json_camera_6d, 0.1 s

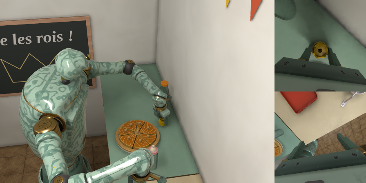R 11 406 1176, -1 79 61, -15 61 -78, 110. L 159 179 1838, 16 70 69, 56 51 -65, 49. Base. Camera 1293, 1 -79 -61
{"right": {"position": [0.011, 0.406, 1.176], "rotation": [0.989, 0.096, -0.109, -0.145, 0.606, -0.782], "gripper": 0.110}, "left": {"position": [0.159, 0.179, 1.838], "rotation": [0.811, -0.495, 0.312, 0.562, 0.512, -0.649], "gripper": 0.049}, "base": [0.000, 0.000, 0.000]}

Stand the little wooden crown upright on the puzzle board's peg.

{"right": {"position": [0.011, 0.406, 1.176], "rotation": [0.989, 0.095, -0.110, -0.145, 0.606, -0.782], "gripper": 0.110}, "left": {"position": [0.157, 0.152, 1.815], "rotation": [0.809, -0.497, 0.315, 0.566, 0.511, -0.648], "gripper": 0.039}, "base": [0.000, 0.000, 0.000]}
